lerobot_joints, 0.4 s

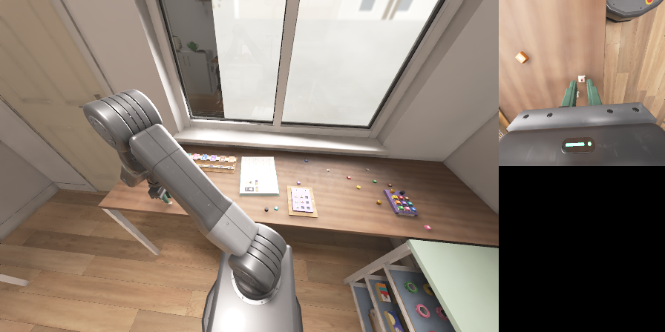R joints -65 54 82 0 44 155, 348 457 48, 0 0 -100, -100 1 0, 19. Torso joints 434. Base. Camera -88 11 739, 71 7 -70, 10 -100 0
{"j1.pos": -64.7, "j2.pos": 54.2, "j3.pos": 81.7, "j4.pos": 0.0, "j5.pos": 44.0, "j6.pos": 155.1, "grip.pos": 17, "t1.pos": 433.8, "forward.pos": 0.0, "left.pos": 0.0, "turn_left.pos": 0.0}

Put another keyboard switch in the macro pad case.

{"j1.pos": -64.6, "j2.pos": 54.2, "j3.pos": 81.9, "j4.pos": -0.1, "j5.pos": 43.9, "j6.pos": 154.6, "grip.pos": 17, "t1.pos": 433.8, "forward.pos": 0.1, "left.pos": -0.1, "turn_left.pos": 0.0}
